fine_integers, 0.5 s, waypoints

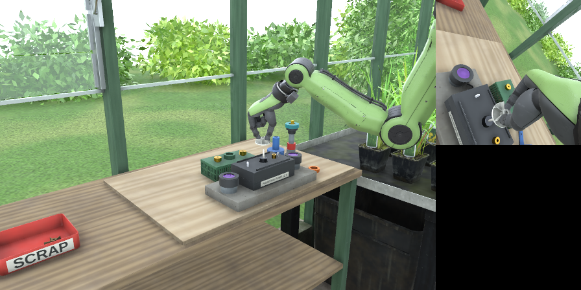R 529 -243 178, 1 -23 -97, 100 3 0, 3, tips 14 32 124, 16 57 126, 6 44 64, -10 42 56. Base. Camera 228 753 486, 39 -87 -31, -92 -40 -2
52886,-24347,17820,20616,21324,-2303,301,1447,3245,12446,1583,5661,12600,646,4431,6350,-986,4220,5590,0,0,0

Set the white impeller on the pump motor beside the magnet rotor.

53237,-24184,17715,20613,21372,-2323,0,1679,5010,11870,1886,3905,11905,638,4425,6328,-984,4223,5582,-361,2,-118
